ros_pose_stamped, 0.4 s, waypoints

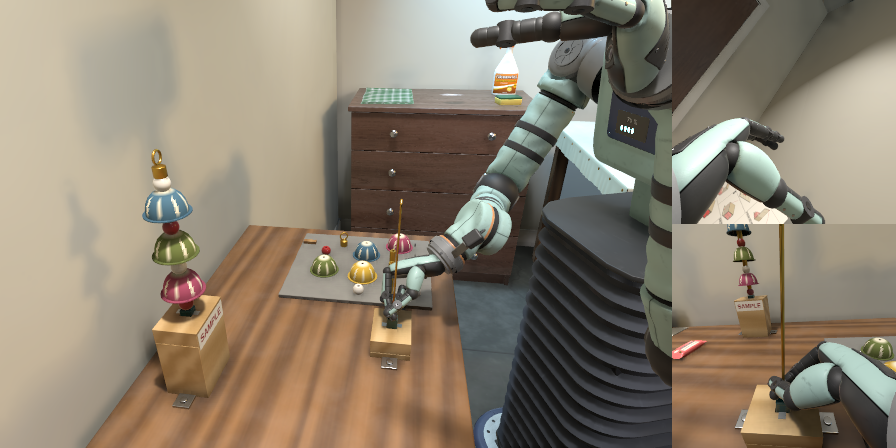R 527 78 53, 42 63 -65, 83 -55 1, 0, tips 24 45 99, 15 36 102, 6 38 53. L 546 317 474, 94 -35 1, -33 -88 -34, 81, tips 13 10 103, 18 -89 104, 3 -90 105. Base. Camera 690 601 483, -13 -88 -45, -99 16 -1
right_pose: {position: {x: 0.5266, y: 0.0775, z: 0.0527}, orientation: {x: -0.800, y: -0.431, z: -0.369, w: 0.196}}
right_gripper: {position: 0.0000}
right_thumb: {thumb_x: 0.0237, thumb_y: 0.0451, thumb_z: 0.0991}
right_index: {index_x: 0.0154, index_y: 0.0359, index_z: 0.1016}
right_middle: {middle_x: 0.0056, middle_y: 0.0375, middle_z: 0.0527}
left_pose: {position: {x: 0.5458, y: 0.3168, z: 0.4742}, orientation: {x: 0.661, y: -0.244, z: 0.709, w: 0.005}}
left_gripper: {position: 0.0806}
left_thumb: {thumb_x: 0.0127, thumb_y: 0.0103, thumb_z: 0.1033}
left_index: {index_x: 0.0178, index_y: -0.0890, index_z: 0.1043}
left_middle: {middle_x: 0.0034, middle_y: -0.0895, middle_z: 0.1053}
base: {forward: 0.0000, left: 0.0000, turn_left: 0.000}

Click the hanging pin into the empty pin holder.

right_pose: {position: {x: 0.5265, y: 0.0770, z: 0.0553}, orientation: {x: -0.801, y: -0.428, z: -0.369, w: 0.198}}
right_thumb: {thumb_x: 0.0239, thumb_y: 0.0441, thumb_z: 0.0988}
right_index: {index_x: 0.0154, index_y: 0.0370, index_z: 0.1012}
right_middle: {middle_x: 0.0056, middle_y: 0.0376, middle_z: 0.0526}
left_pose: {position: {x: 0.5456, y: 0.3150, z: 0.4752}, orientation: {x: 0.661, y: -0.245, z: 0.709, w: 0.004}}
left_thumb: {thumb_x: 0.0127, thumb_y: 0.0102, thumb_z: 0.1033}
left_middle: {middle_x: 0.0034, middle_y: -0.0894, middle_z: 0.1053}
base: {forward: -0.0002, left: -0.0002, turn_left: -0.001}
